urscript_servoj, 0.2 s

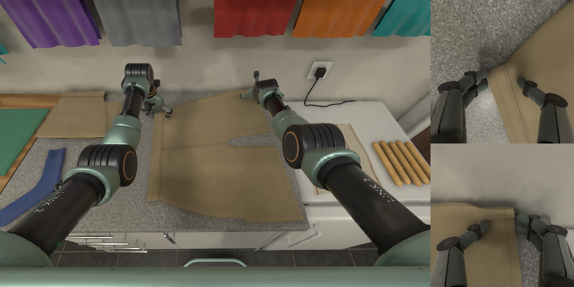R joints 59 -6 19 -11 -32 89, 834 -175 171, 72 0 -69, 13 -98 14, 50, tips 0 -34 145, 12 33 146, -12 33 146. L joints 51 0 47 0 -86 76, 707 237 170, 21 0 -98, -24 -97 -5, 50, tips 0 34 145, 12 -33 147, -12 -33 147. Torso joints 778. Base. Head 0 54. Camera 128 0 769, 58 0 -82, 0 -100 0
servoj([1.0349, -0.0994, 0.3251, -0.1845, -0.5572, 1.5607]) # right
rq_move(154) # right
set_thumb([0.000, -0.034, 0.145]) # right
set_index([0.012, 0.033, 0.146]) # right
set_middle([-0.012, 0.033, 0.146]) # right
servoj([0.8836, -0.0022, 0.8283, -0.0024, -1.4953, 1.3260]) # left
rq_move(155) # left
set_thumb([0.000, 0.034, 0.145]) # left
set_index([0.012, -0.033, 0.147]) # left
set_middle([-0.012, -0.033, 0.147]) # left
set_torso([0.778])
set_base([0.000, 0.000, 0.0000])
set_head([-0.0017, 0.9490])

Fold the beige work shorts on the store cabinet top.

servoj([1.0492, -0.0983, 0.2876, -0.1896, -0.5348, 1.5680]) # right
servoj([0.8832, -0.0021, 0.8231, -0.0028, -1.4901, 1.3258]) # left
rq_move(153) # left
set_thumb([0.000, 0.035, 0.146]) # left
set_base([0.000, 0.000, -0.0003])
